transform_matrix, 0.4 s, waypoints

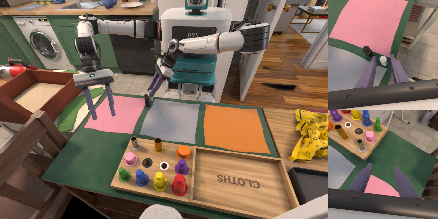R 572 -293 133, 51 26 -82, 45 -89 0, 60. L 310 -187 58, 25 -48 -84, -88 -47 0, 36. Base. Camera 913 46 553, -69 -19 -70, -22 97 -5
right matrix: 0.734 0.452 0.507 0.572 0.371 -0.892 0.259 -0.293 0.569 -0.002 -0.822 0.133; gripper: 0.060
left matrix: 0.392 -0.885 0.252 0.310 -0.744 -0.466 -0.480 -0.187 0.542 0.001 -0.840 0.058; gripper: 0.036
base: 0.000 0.000 0.000

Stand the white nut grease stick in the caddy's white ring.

right matrix: 0.734 0.452 0.507 0.572 0.370 -0.892 0.260 -0.293 0.570 -0.003 -0.822 0.133
left matrix: 0.392 -0.885 0.253 0.312 -0.742 -0.467 -0.481 -0.189 0.543 0.001 -0.839 0.053; gripper: 0.027
